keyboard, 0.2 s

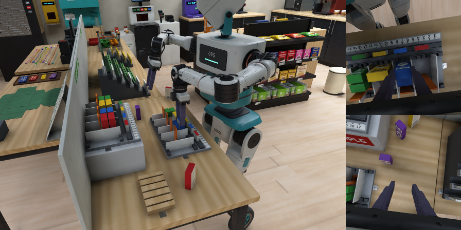R -157 542 1348, -24 97 -8, -31 0 95, 50. L 23 608 1031, 0 100 0, 31 0 -95, 43. Base. Camera 706, -1 49 87, 100 3 0

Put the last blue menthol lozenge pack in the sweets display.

L> f12 x3
